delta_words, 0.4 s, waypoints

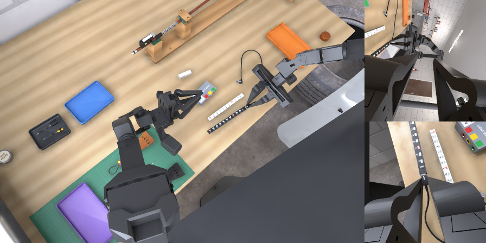R 287 802 376, -51 79 -34, -57 -2 82, 8. L 99 667 328, 90 -1 44, 0 -100 -3, 28. Camera 841, 8 93 36, 100 -9 0

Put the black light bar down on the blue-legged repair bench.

R right 1 down 19 tipaway 0 close 8 L away 1 tipaway 0
